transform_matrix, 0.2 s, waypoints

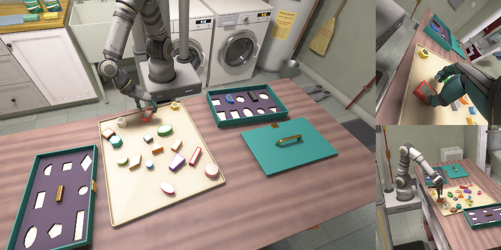R 322 -124 917, 0 0 -100, 47 88 0, 45, tips 13 11 104, 20 68 105, 6 68 105. Base. Camera 905 -142 1478, -61 21 -76, 31 95 2
matrix: -0.880 0.474 0.001 0.322 0.474 0.880 0.000 -0.124 -0.001 0.000 -1.000 0.917; gripper: 0.045; thumb: 0.013 0.011 0.104; index: 0.020 0.068 0.105; middle: 0.006 0.068 0.105
base: 0.000 0.000 0.000

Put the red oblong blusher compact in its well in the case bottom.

matrix: -0.876 0.482 0.002 0.321 0.482 0.876 0.000 -0.130 -0.002 0.001 -1.000 0.916; gripper: 0.044
